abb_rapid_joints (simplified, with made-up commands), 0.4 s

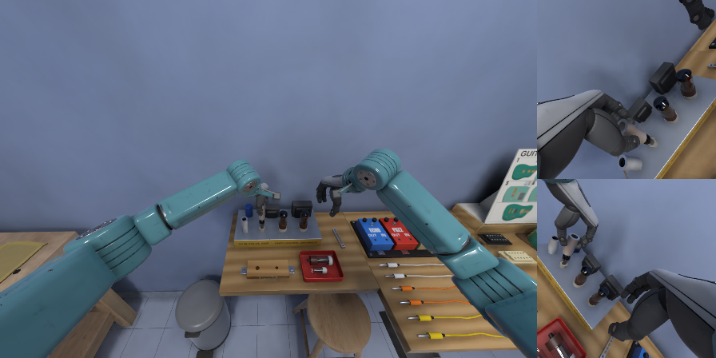R joints 53 34 -36 105 40 -89 29, 543 -196 217, 0 0 -100, 98 21 0, 49, tips 15 15 125, 24 78 125, 6 79 126. L joints 71 10 -68 73 40 -73 47, 592 12 160, -5 -2 -100, -98 21 4, 19, tips 15 -30 124, 23 -63 125, 7 -64 126. Torso joints 384. Base. Camera 132 -2 608, 82 -2 -57, -2 -100 0
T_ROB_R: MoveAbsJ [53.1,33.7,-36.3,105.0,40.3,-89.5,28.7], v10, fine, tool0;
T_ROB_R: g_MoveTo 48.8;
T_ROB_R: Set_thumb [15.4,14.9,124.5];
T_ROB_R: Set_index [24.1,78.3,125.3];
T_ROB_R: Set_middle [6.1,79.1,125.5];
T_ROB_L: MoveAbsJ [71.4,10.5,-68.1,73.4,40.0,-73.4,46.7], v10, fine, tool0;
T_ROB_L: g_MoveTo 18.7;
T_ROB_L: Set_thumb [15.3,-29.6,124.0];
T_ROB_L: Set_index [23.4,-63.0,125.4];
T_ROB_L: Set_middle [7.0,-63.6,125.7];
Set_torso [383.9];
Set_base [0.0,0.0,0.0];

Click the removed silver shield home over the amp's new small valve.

T_ROB_R: Set_thumb [15.4,15.2,124.5];
T_ROB_R: Set_middle [6.0,79.1,125.5];
T_ROB_L: MoveAbsJ [68.6,11.4,-69.5,75.2,35.2,-70.2,49.2], v60, fine, tool0;
T_ROB_L: g_MoveTo 3.8;
T_ROB_L: Set_thumb [16.7,-40.6,121.3];
T_ROB_L: Set_index [22.7,-58.1,124.4];
T_ROB_L: Set_middle [6.7,-58.3,123.5];
